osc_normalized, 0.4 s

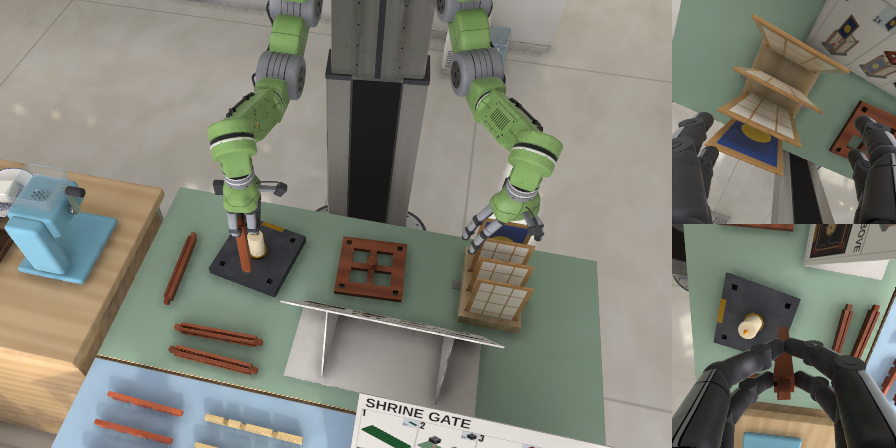R 460 -248 1025, -1 -1 -100, 100 6 -1, 0, tips 18 -6 146, 18 7 146, -18 16 147, -18 -17 146. L 428 292 1011, 0 0 -100, 32 -95 0, 126, tips 18 74 147, 18 -74 147, -18 -74 147, -18 74 147. Base. Camera 1183 6 2031, -59 -5 -80, -10 100 0

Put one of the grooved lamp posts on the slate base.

[0.075, 0.270, -0.070, -0.009, -0.009, -0.449, 1.00, 0.000, 0.000, 0.000, 0.000, 0.000, 0.000, 0.000, 0.000, 0.000, 0.000, 0.000, 0.000, 0.000, 0.000, 0.000, 0.000, 0.000, 0.000, -1.00, 0.000, 0.000, 0.000, 0.000, 0.000, 0.000, 0.000, 0.000, 0.000, 0.000, 0.000, 0.000, 0.000, 0.000, 0.000]
